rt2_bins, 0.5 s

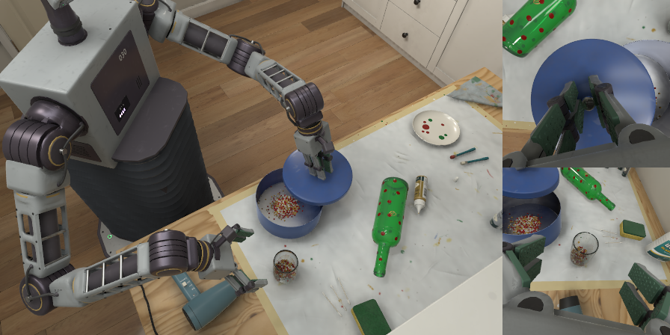R 549 -317 174, 62 36 -69, 50 -87 0, 112. L 656 -3 144, 31 -15 -94, -46 -89 -1, 20. Camera 658 -592 1018, -18 52 -83, 96 27 -4

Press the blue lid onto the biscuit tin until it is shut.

0 128 128 128 128 128 128 0 86 73 124 128 128 104 255
